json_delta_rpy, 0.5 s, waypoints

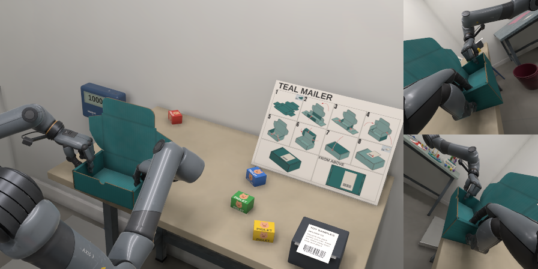R 570 -134 44, 8 30 -95, 25 92 31, 0, tips 16 40 120, 25 60 122, 6 44 61, -14 43 57. L 564 83 43, 10 -29 -95, -34 89 -31, 2, tips 15 -34 122, 25 -60 126, 6 -45 63, -14 -43 56. Base. Camera -274 -766 801, 78 42 -48, 49 -87 5

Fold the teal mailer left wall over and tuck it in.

{"right": {"position": {"x": 59.9, "y": -43.7, "z": -7.2}, "rotation": {"roll": -0.6, "pitch": 0.9, "yaw": -1.9}, "grip": 0.15, "thumb": {"thumb_x": 0.1, "thumb_y": -14.8, "thumb_z": 3.1}, "index": {"index_x": 0.6, "index_y": 9.6, "index_z": 2.2}, "middle": {"middle_x": 0.0, "middle_y": -0.9, "middle_z": 16.0}, "ring": {"ring_x": 0.2, "ring_y": -2.4, "ring_z": 9.1}}, "left": {"position": {"x": 63.7, "y": -38.7, "z": -8.6}, "rotation": {"roll": 0.5, "pitch": 0.6, "yaw": -0.9}, "grip": 0.16, "thumb": {"thumb_x": 1.7, "thumb_y": 10.2, "thumb_z": 1.3}, "index": {"index_x": 0.9, "index_y": -8.2, "index_z": -0.5}, "middle": {"middle_x": 0.0, "middle_y": 1.8, "middle_z": 14.5}, "ring": {"ring_x": 0.4, "ring_y": 2.5, "ring_z": 9.8}}, "base": {"forward": 0.1, "left": 0.0, "turn_left": 0.0}}
